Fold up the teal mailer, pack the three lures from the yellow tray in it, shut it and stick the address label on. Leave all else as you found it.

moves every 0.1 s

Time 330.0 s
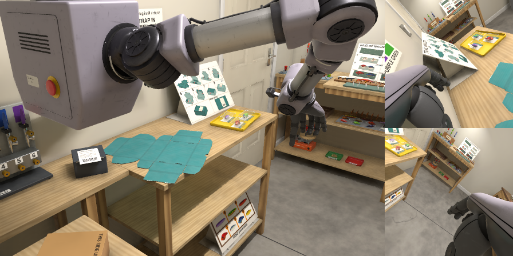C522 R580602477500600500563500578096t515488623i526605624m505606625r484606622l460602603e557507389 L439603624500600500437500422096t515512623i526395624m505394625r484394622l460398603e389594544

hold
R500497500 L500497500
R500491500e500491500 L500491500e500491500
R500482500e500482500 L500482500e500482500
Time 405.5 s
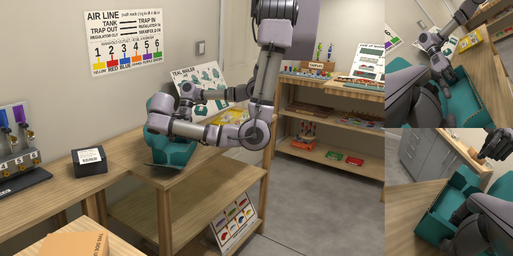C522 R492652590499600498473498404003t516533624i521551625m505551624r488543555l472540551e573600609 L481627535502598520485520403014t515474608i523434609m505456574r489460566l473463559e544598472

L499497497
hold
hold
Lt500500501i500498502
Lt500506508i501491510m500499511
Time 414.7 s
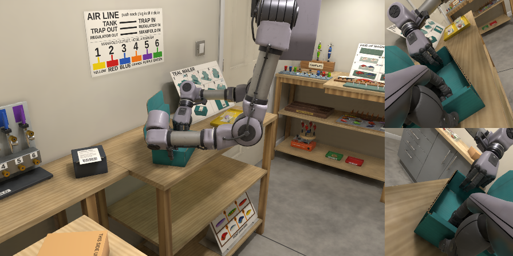C522 R492652589499600498473498404003t515533624i521551625m505551624r488543555l472540551e573600609 L479650540502600507478507403018t515467623i522435625m505434624r489459561l473462555e542599485

Lt501487496m500506498r500500499
Lt502486495i499508498m500506498l500500499
Lt502485495
L500500501498500501500t502483494i499509497m500507498
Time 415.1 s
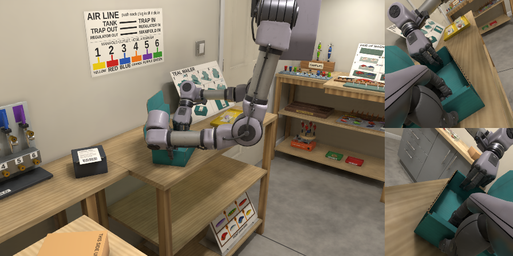C522 R492652589499600498473498404003t515533624i521551625m505551624r488543555l472540551e573600609 L479650540502600507478507403015t515466623i522436625m505436624r489459560l473462554e542599485

L500500501496500501500t502482494i499510497
Lt502481493m500508497r500499499
Lt503479492i499511497
L501501500502500500500t503478492m500509497
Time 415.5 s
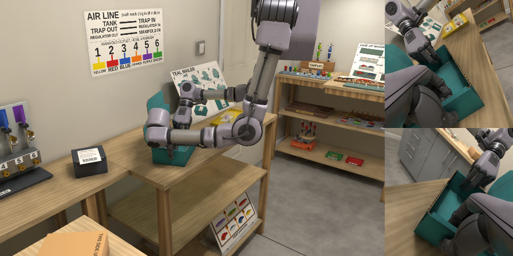C522 R492652589499600499473498404003t515533624i521551625m505551624r488543555l472540551e573600609 L479650540501600504478504403014t515466623i522437625m505436624r488458559l473462554e542599486

L500501499506500499500t503477491i499512496
L500501498511500497500t503476490i499512496m500510497l500499499
L500501497514500497500t503475490i499513496m500510496r500500499
L500501497515500497500t504474489i499514495m500511495
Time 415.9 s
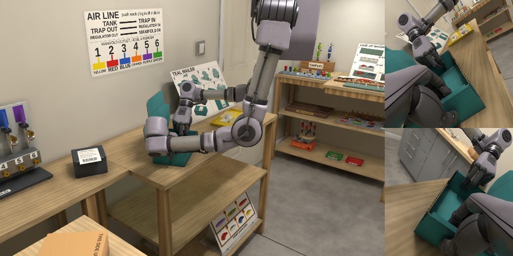C522 R492652589499600499473498404003t515533624i521551625m505551624r488543555l472540551e573600609 L479650540504598520478520405013t515464623i522436625m505436625r488458559l472461553e541599483

L500501497515500497500
L499500498514500497500t504474488i499516494m500513494
L499500498511500498500
L499500500507500499500t504475488i499517493m500514493r500500499l500500499
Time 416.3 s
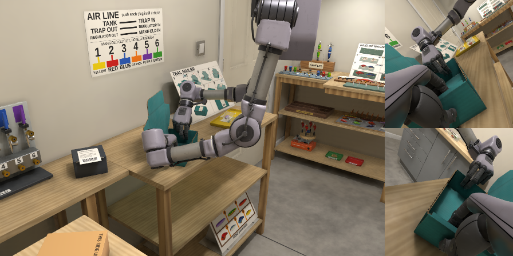C522 R492652590499600499473499404003t515533624i521551625m505551624r488543555l472540551e573600609 L479650539508593537479538410007t515460621i522439625m505438625r488458558l472461553e539598480

hold
Lt504475488i499515494m500512494
hold
Lt505473487i499516494m500513494r500499499
Lt504475487i499515494
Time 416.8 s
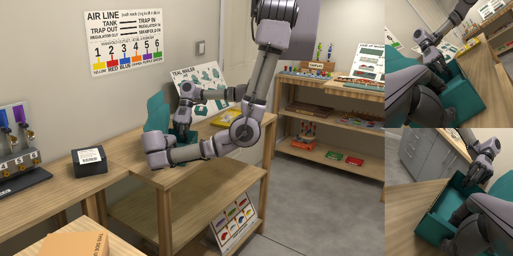C522 R492652590499600499473499404003t515533624i521551625m505551624r488543555l472540551e573600609 L478650539508592538480539410004t515459621i522441624m505440624r488458557l472461552e539598480

L501500504496500501500t502488496i499507498m500506498
Rt505533484m500486491 L502500506489500502500t500501500i500500499m500500499r500501501
L503499509485500503500i500499500m500499500
L502499509484500503500t500499499i500498500m500498500
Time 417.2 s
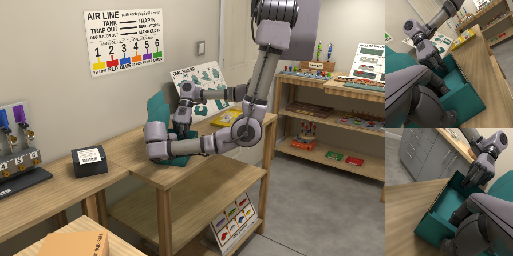C522 R492652590499600499473499404003t515533624i521551625m505551624r488543555l472540551e573600609 L479650540505597523478523405010t514465623i522440624m505439624r488458558l472461552e540599482

L502499508484500503500t501497498m500498500
L502499509484500504500t501497498i500497500m500497500
L502500507489500503500t501497498i500496500m500496500
L501500504495500501500i500498500m500498500
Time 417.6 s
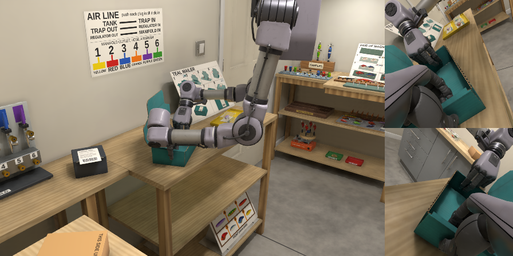C522 R492652590499600499473499404003t516533624i521551625m505551624r488543555l472540551e573600609 L479650542500600504478504403019t514470623i522437624m505436624r488458558l472461552e542599487

Lt501492497i500499500
Lt502491497
Lt501496499i500497501m500498501r500501505l500501504
Lt501503502i500501501m500501501r500502508l501502507
L500499500t501504502m500502501
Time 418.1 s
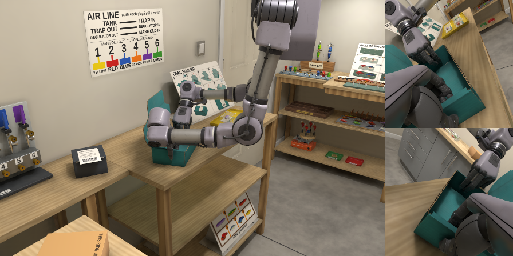C522 R492652590499600499473499404003t516533623i521551625m505551624r488543555l472540551e573600609 L479650542501600504478504403022t514472623i522435625m505435625r489460562l473462556e542599487

Li500504500m500504500r500500504
R500501498 L500500499i500505500m500504500
Lm500504500
Li500505500m500504500
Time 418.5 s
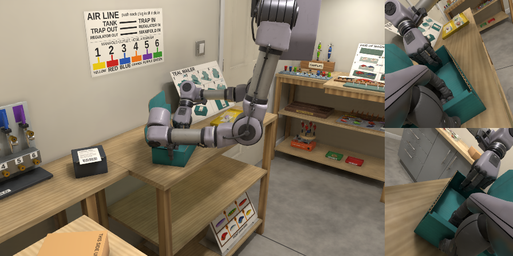C522 R492652589499600499473498404003t516533623i521551625m505551624r488543555l472540551e573600609 L479650542501600504478504403020t515475624i522440625m505440625r489460566l473463559e542599487

Li500505500m500504500
Li500505500m500504500
L500500499502500499500i500505500m500504500
L500500498506500498500i500505500m500504500
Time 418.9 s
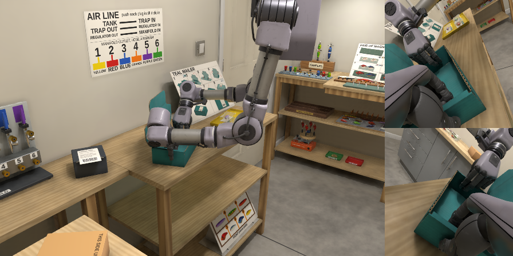C522 R492652589499600499473498404003t516533623i521551625m505551624r488543555l472540551e573600609 L479650542501600505478505403015t515475624i521446625m505444625r489460566l473463559e542599487

L500501497511500498500m500504500
L500501496514500497500t500495500m500500499
L499501496515500497500t501483496i499507497m500505497r500500498l500499499
L499501496515500497500t503468489i499514493m500512493r500500497l500500498
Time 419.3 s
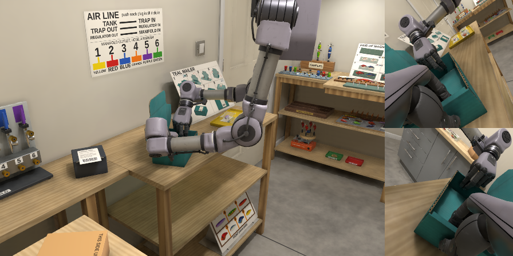C522 R492652589499600499473498404003t516533623i521551625m505551624r488543555l472540551e573600609 L479650541505597523478523405008t515472624i521450625m505448624r489460566l473463559e541599483

L500501497513499497500t505457479i498521489m500518490l500500497
L500501499511499498500t506458479i498521488m500517490r500500497
L500501500507500499500i498523488m500518489r500500497l500500498
Lm500519488l500500498
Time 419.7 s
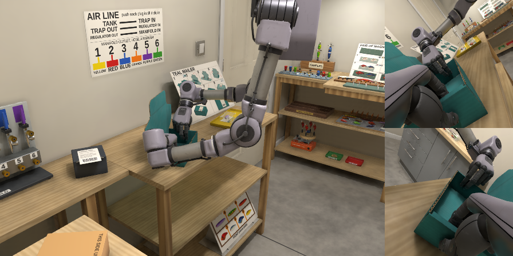C522 R492652589499600499473498404003t516533623i521551625m505551624r488543555l472540551e573600609 L479650541508593537480538410004t514468624i521450625m505449624r489460562l473463556e540598481

L500500501r500500497l500500498
hold
Lt506462483i498522489m500517489r500500498l500500498
L500501501499500500500t502482495i499510496m500508496r500499500l500500499
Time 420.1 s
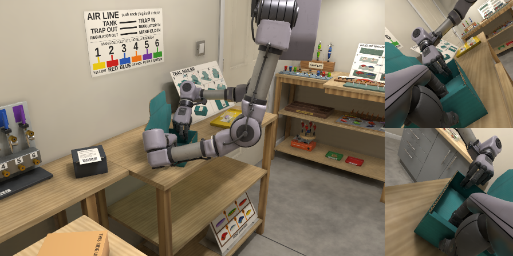C522 R492652589499600499473498404003t516533623i521551625m505551624r488543555l472540551e573600609 L479650541508593537480537410004t514468624i521450625m505449624r489460559l473463554e540598481

L500503501494500501500t500501500i500500499m500501500r500500502l500500501
L500505501490500502500i500499500m500499500r500500502
L500507502488500503500
L501507502489500502500
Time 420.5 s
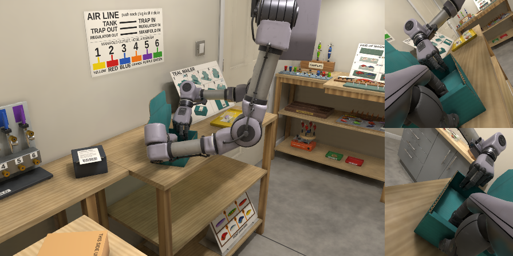C522 R492652589499600499473498404003t516533623i521551625m505551624r488543555l472540551e573600609 L479651541505597525479525406008t514470624i521447626m505447625r489459560l473463555e541599482

L501508501490500502500t501497500i500502499r500500506l500500505
L501511501491500501500t501491499i500505498m500503499r500500505l500500504
L501512500493500500500t502485496i499508497m500506497r500500503l500499500
L502514500t502483495i499509497m500508497r500499500l500500497
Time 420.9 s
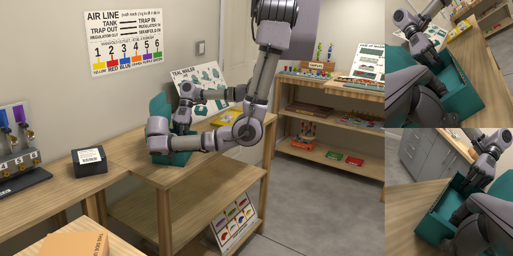C522 R492652589499600499473499404003t516533623i521551625m505551624r488543555l472540551e573600609 L478652541501599514478514403006t515468624i521448625m505447625r489460559l473462558e542599484

L502516500t501486496i499507497m500506497r500499499
L503516499t501488497m500505498r500499499l500500498
Lt501489497i500504498m500503498r500499499l500500498
Lt501490498m500503499l500499498
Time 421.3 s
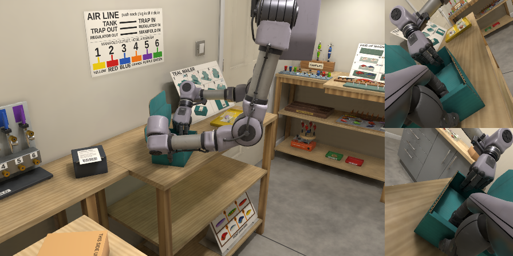C522 R491652589499600499473498404003t516533623i521551625m505551624r488543555l472540551e573600609 L478653541500599513478513403005t515469624i521450625m505448624r488457556l473462554e542599485

Ll500499498
Lt501488497l500499498
Lt501489497
Rt504529488i499485492m500487492 Lt501490497i500503499m500502499l500499499
R501499499t502514496i499493497m500494497 L503512498t500496499i500501500m500501500
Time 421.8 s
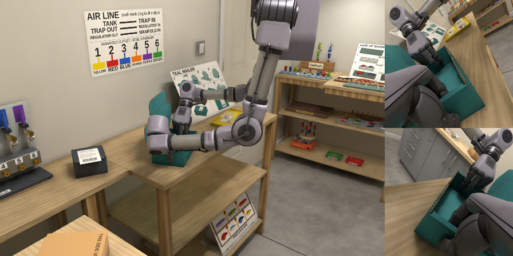C522 R491652589499600499473498404003t516533623i521551625m505551624r488543555l472540551e573600609 L478653542500599513477512403006t515470624i521450624m505449624r488457555l472461552e542599485

R500496499t500499500i500501500m500499500 L502508498500500498500t500500501i500499500m500499500l500500501
R499494499m500501500 L501504499500500499500t500501500
R499494500i500501500 L501500500i500499500m500499500r500500501
R499494500t500500499i500501500m500501500 L501498501500500499500t500501500i500499500m500499500
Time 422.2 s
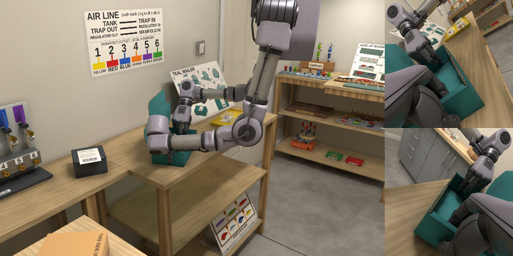C522 R491650589499600499473498404008t516530624i521553625m505553624r488543555l472540551e573600609 L478652541500599512477512403009t515472625i521448625m505448624r488457556l473461553e542599485

R500495500t500499500i500502500m500502500 L500496501t500502500i500498500m500498500
R500488500t500496500i501506500m500507500r500499502l500499501 L499488500t500505500i501493500m500493500r500501501l500501501
R500478500t500492500i501513500m500513500r500499505l500499504 L500478500t500508500i501486501m500487501r500502505l500501504
R501465501t500491501i501515501m500514501r500499505l500499504 L501466499i501484501m500485501r500503506l500501505
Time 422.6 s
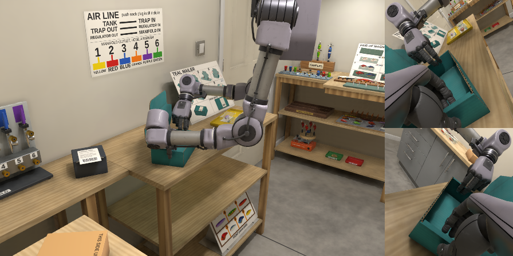C522 R491643589499600498473498404023t516524624i522562625m505563624r488542559l473539554e573600609 L478645542500599513477512403025t515478625i522438625m505438625r488458559l473462555e542599484

R504457502t499495501m500510501r500499505l500499505 L503458497t500503500r500502507l500500505
R508456513500500500500t499499500r500499505l500499504 L501457486500499500500t500499500r500501505l500500503
R512460528500501500500t500502500r500499505l500499504 L497460472500498500500r500500504
R518471540499507500500t500503500 L493467460501493499500t500497500
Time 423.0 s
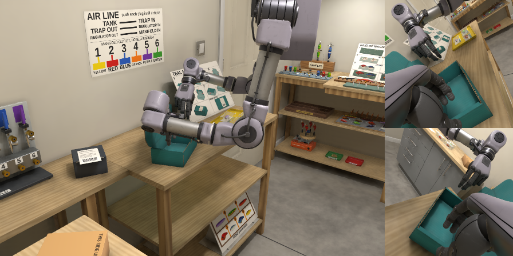C522 R495625597498600499471498404032t515522624i522570626m505570625r489541565l473538559e574599616 L477628534499599513480512403033t515479625i523430626m505430625r489460565l473462559e540598476

R524482546499514500500t500502500r500499502 L490475453501485497500
R529491548498519500500 L492485456501481497500
R530494550498522501500 L492490464501482498500
R531496550498523501500 L495495480501489499500
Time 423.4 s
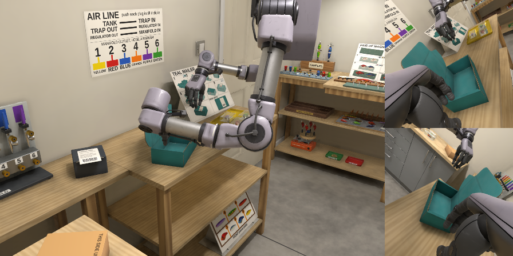C522 R507620616497600497446495416031t515524624i522570626m505570625r489540566l473538559e593590642 L474621517499599514504514401032t515477625i523430626m505430625r489460566l473462559e541591455

R531496551498524501500 L497499491
R527496545498521501500 L499501499500499500500
R520497534499516501500 L500501500
R511499520499510501500
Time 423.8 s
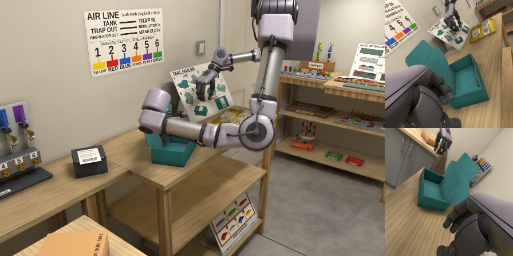C522 R517619632495600496426493433031t515524624i522570626m505570625r489540566l473538559e612564665 L473621516499599514506514401032t515477625i523430626m505430625r489460566l473462559e542589452

R505500510500505500500
R501501502
hold
hold
hold
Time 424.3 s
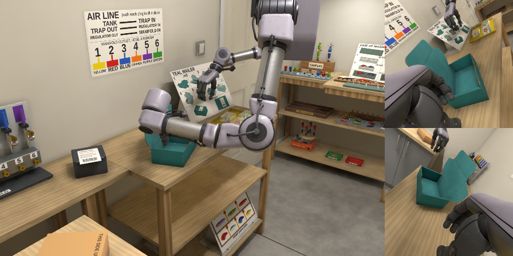C522 R518619634495600496424493435031t515524624i522570626m505570625r489540566l473538559e613559668 L473621516499599514506514401032t515477625i523430626m505430625r489460566l473462559e542589452

hold
R499500501
hold
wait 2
B500502501
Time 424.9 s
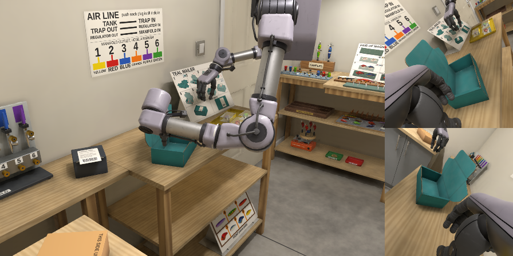C522 R518619634495600496424493435031t515524624i522570626m505570625r489540566l473538559e613559668 L473621516499599514506514401032t515477625i523430626m505430625r489460566l473462559e542589452

B498512508
B495527519
B492540529
B491545531
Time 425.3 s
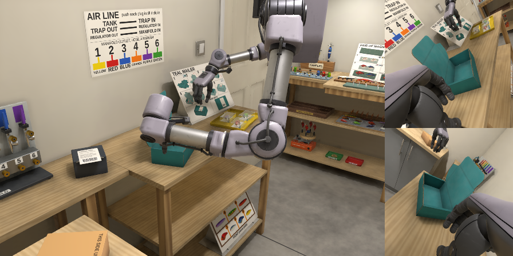C522 R512619617495600495428493431031t515524624i522570626m505570625r489540566l473538559e607559660 L475621497498599514512514402032t515477625i523430626m505430625r489460566l473462559e546590440

B492539527
B495526518
hold
hold
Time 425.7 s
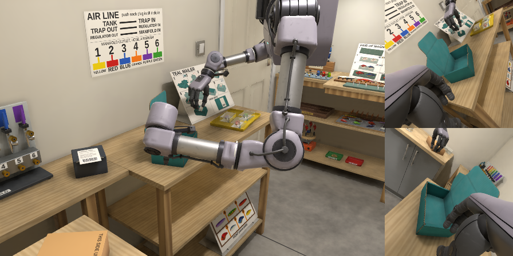C522 R508619604495600495431493428031t515524624i522570626m505570625r489540566l473538560e599559649 L476621483498599514516514402032t515477625i523430626m505430625r489460566l473462559e551589426

hold
R500500500
hold
hold
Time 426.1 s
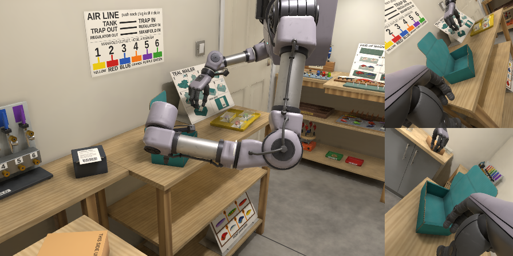C522 R508619605495600495431493428031t515524624i523570626m505570625r489540566l473538560e600559649 L476621484498599514516514402032t515477625i523430626m505430625r489460566l473462559e551590427

R505502505500494500500t500498500i500503499m500503500
R511504510500487500500t500494500i501506499m500506500
R517506515501480500500t500491500i501509500m500509500
R521508518501476500500t500489500i501510500m500510500
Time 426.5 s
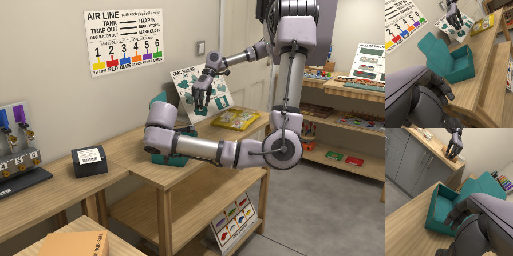C522 R514621610496600495449494414045t515517624i523577625m505577625r489540566l473538560e600557651 L476621484498599514516514402032t515477625i523430626m505430625r489460566l473462559e551589427

R522509520501474500500t500489500i501511500m500511500
R522509521501473500500t500488500i501511500m500511500
R522509520502473500500t500488500i501511500m500511500
R523509520502473500500t500489500i501510500m500510500
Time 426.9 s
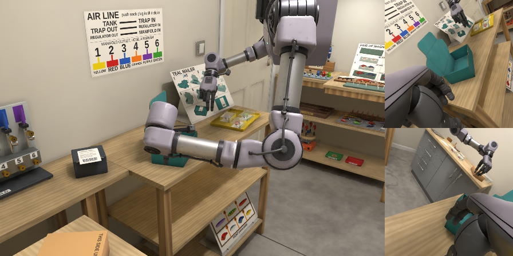C522 R523624618497600496485495401073t515503624i525591625m505591625r489540566l473538560e599556652 L476621484498599514516514402032t515477625i523430626m505430625r489460566l473462559e551589427

R523509520502473500500
R523509521501473499500
R523509520501473499500
R522509520502473499500
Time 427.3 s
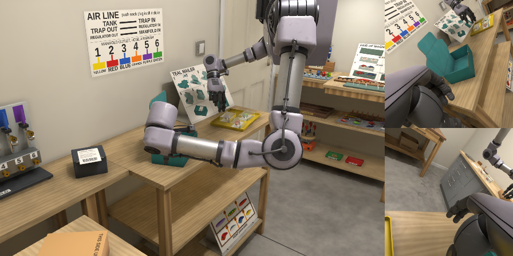C522 R533628627499600496525496403083t515497624i525596625m505595625r489540566l473538560e598557651 L476621484498599514516514402032t515477625i523430626m505430625r489460566l473462559e551589427

R523509521502473500500
R523509520502473500500
R523509521502472499500
R522509520502473499500
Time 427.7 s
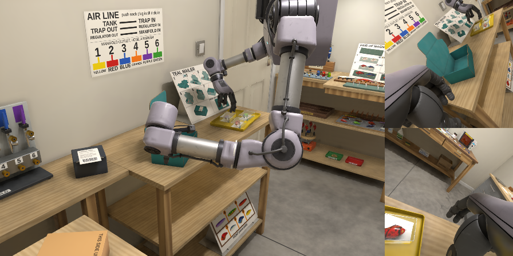C522 R543632635500600497560498420083t515497624i525596625m505595625r489540566l473538560e597557651 L476621484498599514516514402032t515477625i523430626m505430625r489460566l473462559e551589427

R522509521502473500500
R524510521502473500500
R527514525502475500500
R530517526502480500500
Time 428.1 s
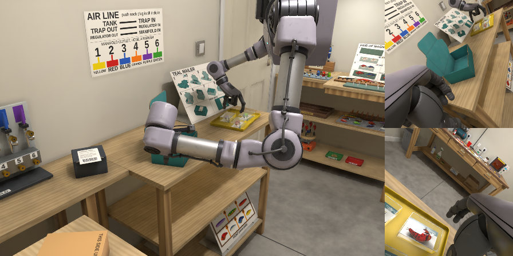C522 R554637645500600499585500447083t515497624i525596625m505596625r489540566l473538560e599555652 L476621483498599514516514402032t515477625i523430626m505430625r489460566l473462559e551589427

R528518525502488500500
R522516520501495500500
R512509511
hold
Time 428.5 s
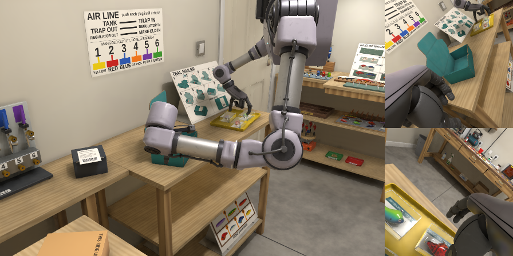C522 R562642651500600500589500454083t515497624i525596625m505596625r489540566l473538560e601551653 L476621484498599514516514402032t515477625i523430626m505430625r489460566l473462559e551589427

R500500500
hold
R500502498t500502500i500498500m500498500
R497511490500501500500t500505500i499494500m500495500
R494520482500503500500t500508500i499491500m500492500
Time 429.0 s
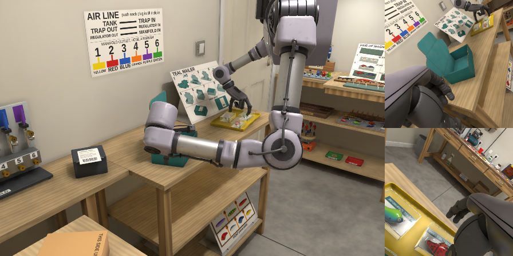C522 R561644650500600500589500454079t515499624i525593625m505594625r489540566l473538560e602554652 L476621484498599514516514402032t515477625i523430626m505430625r489460566l473462559e551589427

R495524484t500510500i499490500m500490500
R498523494t500511500i499489500m500489500
R500518500t500511500i499489500m500489500
R500514500t500511500i499489500m500489500
